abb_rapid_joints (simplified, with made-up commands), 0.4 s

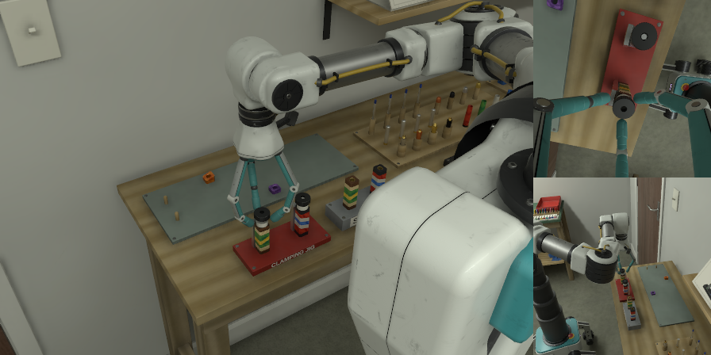R joints 73 46 -86 125 77 -90 -79, 466 -134 96, -2 1 -100, -92 40 2, 37, tips 0 -25 199, 21 12 199, -22 12 199. Torso joints 420. Camera -102 308 748, 61 -49 -62, -63 -78 -1
MoveAbsJ [73.4,46.4,-85.5,124.8,76.9,-90.2,-78.7], v10, fine, tool0;
g_MoveTo 36.6;
Set_thumb [0.0,-24.8,199.3];
Set_index [21.0,12.1,198.9];
Set_middle [-21.9,12.1,199.4];
Set_torso [419.9];

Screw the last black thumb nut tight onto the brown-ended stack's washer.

MoveAbsJ [76.9,46.6,-89.6,125.1,77.5,-87.8,-143.8], v50, fine, tool0;
g_MoveTo 36.8;
Set_thumb [0.0,-24.6,199.2];
Set_index [20.7,12.3,198.8];
Set_middle [-21.8,12.0,199.4];
